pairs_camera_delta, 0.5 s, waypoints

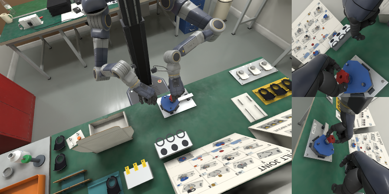R 13 31 740, 6 75 66, 98 9 -18, 33, tips 15 14 124, 15 80 125, 7 44 74, -10 40 66, -22 39 60. L 159 3 789, 12 51 85, -15 -84 53, 17, tips 15 -25 124, 16 -69 126, 6 -45 63, -10 -42 56, -22 -42 51. Base. Camera 778, -11 -51 -85

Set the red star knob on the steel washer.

R: position x=+0 y=+0 z=-1 grip=+1 thumb thumb_x=+0 thumb_y=+0 thumb_z=+0 index index_x=-1 index_y=+0 index_z=+0 middle middle_x=+0 middle_y=-1 middle_z=-1 ring ring_x=+0 ring_y=+0 ring_z=+0 little little_x=+0 little_y=+0 little_z=+0 | L: position x=+1 y=+3 z=+7 rotation rx=-0.5 ry=-0.1 rz=+0.1 grip=-16 thumb thumb_x=+1 thumb_y=-9 thumb_z=-2 index index_x=+1 index_y=+9 index_z=-2 middle middle_x=+0 middle_y=+0 middle_z=+0 ring ring_x=+0 ring_y=-1 ring_z=+0 little little_x=+0 little_y=+0 little_z=+0 | base forward=+0 left=+0 turn_left=+0.0
